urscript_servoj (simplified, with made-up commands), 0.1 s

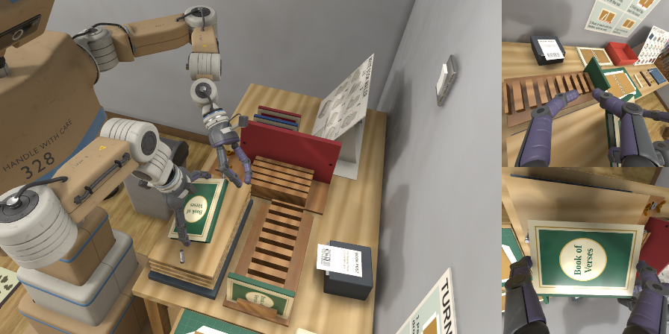R joints 101 2 -87 90 -71 -3 86, 415 49 209, 22 36 -90, -9 93 35, 126, tips 0 -86 139, 0 84 140. L joints 99 52 -99 123 -34 -25 -128, 491 142 246, 64 -52 -56, -31 -85 43, 20, tips 0 19 146, 0 -18 146. Torso joints 508. Base. Camera 680 -473 914, -19 69 -69, 94 32 6
right: servoj([1.7629, 0.0323, -1.5234, 1.5658, -1.2422, -0.0558, 1.5052])
right: rq_move(0)
right: set_thumb([0.000, -0.086, 0.139])
right: set_index([0.000, 0.084, 0.140])
left: servoj([1.7201, 0.8993, -1.7307, 2.1479, -0.5983, -0.4367, -2.2306])
left: rq_move(215)
left: set_thumb([0.000, 0.019, 0.146])
left: set_index([0.000, -0.018, 0.146])
set_torso([0.508])
set_base([0.000, 0.000, 0.0000])

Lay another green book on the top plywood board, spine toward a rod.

right: servoj([1.7877, -0.0052, -1.5683, 1.4837, -1.2374, 0.0378, 1.8654])
right: set_thumb([0.000, -0.071, 0.146])
right: set_index([0.000, 0.061, 0.148])
left: servoj([1.6997, 0.6840, -1.7984, 2.0315, -0.7222, -0.7001, -2.1543])
left: rq_move(214)
set_base([0.000, 0.000, 0.0001])
